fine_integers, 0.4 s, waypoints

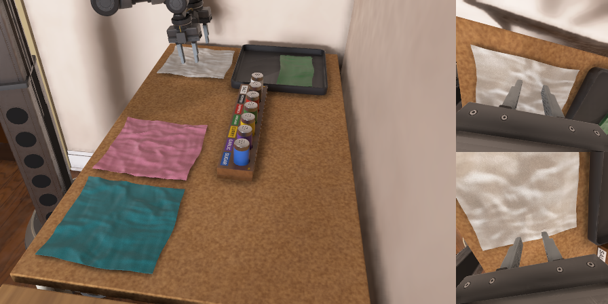R 458 43 59, 13 -6 -99, 91 -40 15, 40. L 532 208 59, 14 -6 -99, 90 -40 15, 40. Base. Camera 254 -1310 677, 20 77 -61, 97 -25 0
45836,4309,5915,25246,16481,1139,3991,53176,20769,5890,25219,16455,1246,3984,0,0,0

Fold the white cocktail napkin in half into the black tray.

46363,4490,1320,26428,16992,-49,3991,53840,20907,1300,26446,16963,78,3984,9,0,-3
